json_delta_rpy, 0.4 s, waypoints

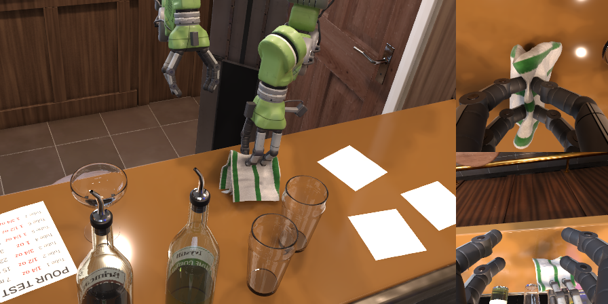R 444 19 1197, 32 28 -91, -65 76 0, 66, tips 18 -41 147, 18 41 147, -18 41 147, -18 -41 147. L 581 230 1156, 21 -1 -98, 79 59 16, 0, tips 18 4 146, 18 -12 146, -18 -10 146, -18 6 146. Camera 1470 397 1894, -75 -20 -63, -33 94 11

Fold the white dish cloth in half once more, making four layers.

{"right": {"position": {"x": 0.5, "y": 0.1, "z": -0.2}, "index": {"index_x": 0.0, "index_y": -0.2, "index_z": 0.0}, "middle": {"middle_x": 0.0, "middle_y": 0.1, "middle_z": -0.1}, "ring": {"ring_x": 0.0, "ring_y": -0.1, "ring_z": -0.1}}, "left": {"position": {"x": -28.0, "y": -23.7, "z": -31.4}, "rotation": {"roll": 4.7, "pitch": -5.7, "yaw": -0.2}, "thumb": {"thumb_x": 0.0, "thumb_y": -33.7, "thumb_z": -24.7}, "index": {"index_x": 0.0, "index_y": 46.9, "index_z": -35.9}, "middle": {"middle_x": 0.0, "middle_y": 45.9, "middle_z": -36.9}, "ring": {"ring_x": 0.0, "ring_y": -44.1, "ring_z": -37.0}}}
